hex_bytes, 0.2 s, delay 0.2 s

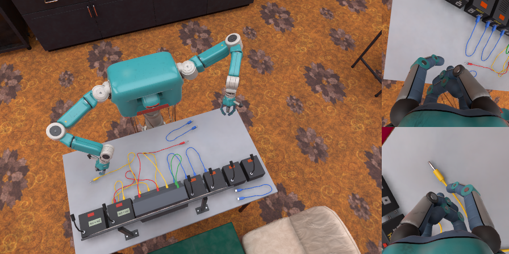R -552 1594 521, -43 87 -26, 74 50 45, 0, tips 0 18 95, 11 0 123, 0 -16 67, -12 0 123. L 237 1370 813, -4 91 -41, -9 -41 -91, 0, tips 0 -18 95, 12 0 123, 0 16 67, -12 0 123. Base. Camera 1659, 1 88 47, 100 -1 0

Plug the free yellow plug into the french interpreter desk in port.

800800800800800800FFF800800800800800800800800800800800800800800800800800800FFF800800800800800800800800800800800800800800800
